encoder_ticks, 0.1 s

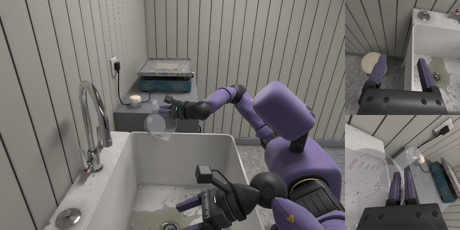R joints -29 135 59 109 45 -83 39, 511 -238 478, 84 -49 -22, -15 -60 79, 6. L joints 152 80 -100 124 77 -74 46, 420 261 462, 87 0 -50, 0 -100 0, 55. Torso joints 164. Camera 417 586 853, 6 -90 -43, -100 -6 -1
1718,3583,2716,3291,2555,1099,2495,6,3781,2960,913,3454,2921,1206,2567,55,164

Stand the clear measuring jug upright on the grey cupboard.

1742,3570,2739,3244,2642,1076,2481,0,3781,2960,913,3454,2922,1205,2566,55,164
